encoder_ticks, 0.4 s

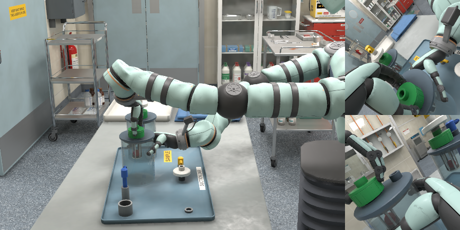R joints 90 -2 -92 48 13 -60 -153, 649 212 107, 57 80 -21, 81 -58 0, 81, tips 13 -8 104, 18 96 100, 3 95 103. L joints 87 39 -35 30 132 -115 -35, 650 234 175, 0 -1 -100, -14 99 -1, 39, tips 13 -14 104, 18 -65 105, 3 -66 105. Torso joints 235. Base. Camera 222 1432 620, 25 -92 -30, -97 -25 -2
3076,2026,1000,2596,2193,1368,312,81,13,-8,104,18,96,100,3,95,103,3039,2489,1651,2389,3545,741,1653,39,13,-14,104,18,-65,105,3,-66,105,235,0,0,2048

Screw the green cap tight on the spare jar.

3076,2026,1000,2597,2193,1369,312,76,12,8,107,17,89,103,3,84,105,3026,2498,1651,2418,3540,757,1673,43,13,-11,105,18,-67,105,3,-68,105,235,0,0,2048
